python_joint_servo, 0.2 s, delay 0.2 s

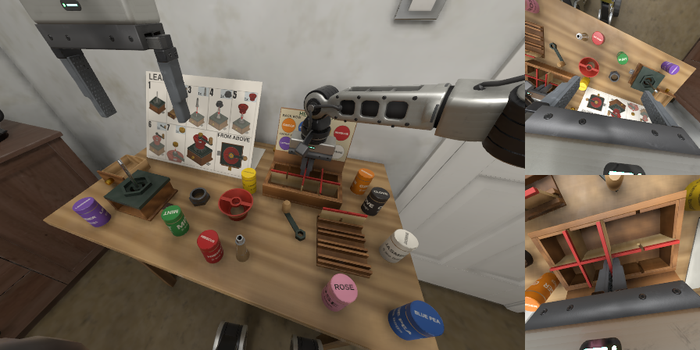R joints 99 13 -109 70 -76 76 -118, 528 -57 60, 1 1 -100, 16 99 1, 3. L joints -17 137 46 109 138 -91 46, 340 218 312, 0 0 -100, 0 100 0, 110. Torso joints 336. Base. Head 9 43. Camera 122 12 414, 72 11 -68, 15 -99 0
right.servo_j([1.727, 0.233, -1.910, 1.216, -1.320, 1.331, -2.051])
right.gripper.move(0.003)
left.servo_j([-0.305, 2.383, 0.804, 1.910, 2.405, -1.589, 0.808])
left.gripper.move(0.110)
torso.move(0.336)
base.move(0.000, 0.000, 0.000)
head.move(0.149, 0.751)

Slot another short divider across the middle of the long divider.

right.servo_j([1.706, 0.222, -1.917, 1.198, -1.326, 1.325, -2.058])
right.gripper.move(0.000)
head.move(0.152, 0.750)
